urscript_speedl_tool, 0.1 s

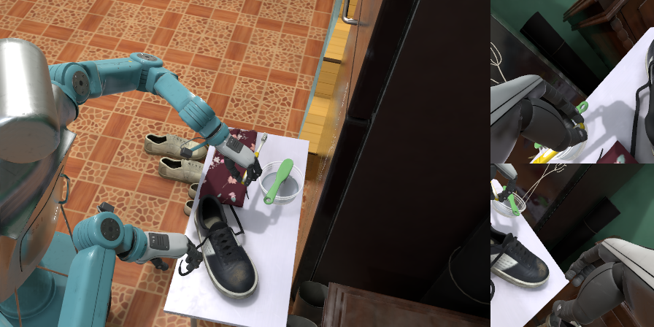R -79 994 498, 14 99 2, 98 -14 17, 36, tips 15 21 124, 21 72 126, 4 72 125. L 68 1101 798, 18 98 -7, -91 19 35, 7, tips 15 -34 125, 21 -55 126, 4 -57 125. Camera 1807, 5 79 61, 100 -6 0

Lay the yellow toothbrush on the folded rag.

speedl(in_tool([0.000, 0.000, 0.000, 0.00, 0.00, 0.00]), a=5) # right
rq_move(161) # right
set_thumb([0.000, 0.000, 0.000]) # right
set_index([0.000, 0.000, 0.000]) # right
set_middle([0.000, 0.000, 0.000]) # right
speedl(in_tool([-0.053, 0.122, 0.054, -0.02, -0.06, -0.24]), a=5) # left
rq_move(255) # left
set_thumb([0.000, 0.000, 0.000]) # left
set_index([0.000, 0.000, 0.000]) # left
set_middle([0.000, 0.000, 0.000]) # left
